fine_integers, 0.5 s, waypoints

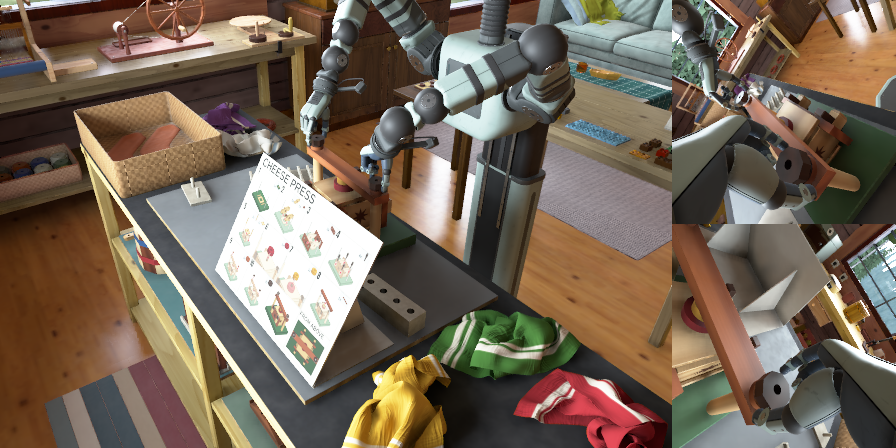R 498 -133 1033, 0 0 -100, 93 37 0, 32, tips 12 9 105, 12 70 106, 6 37 62, -8 34 55. L 495 137 1032, 0 -1 -100, 16 99 -1, 32, tips 13 -8 105, 13 -69 106, 6 -37 62, -9 -34 55. Base. Camera 1144 1017 1633, -44 -71 -55, -85 52 0
49754,-13265,103308,17667,25949,-10,3203,1212,879,10456,1242,7007,10576,554,3677,6184,-828,3386,5501,49520,13699,103165,2575,31285,-111,3207,1297,-848,10472,1261,-6942,10589,559,-3687,6239,-882,-3392,5494,0,0,0

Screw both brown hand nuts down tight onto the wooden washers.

49810,-13269,103342,1893,31313,73,3164,1218,872,10457,1225,7000,10577,555,3605,6126,-826,3386,5512,49603,13400,103262,-13516,28418,-123,3200,1229,-775,10472,1304,-6977,10591,560,-3692,6189,-884,-3393,5493,1,-12,1
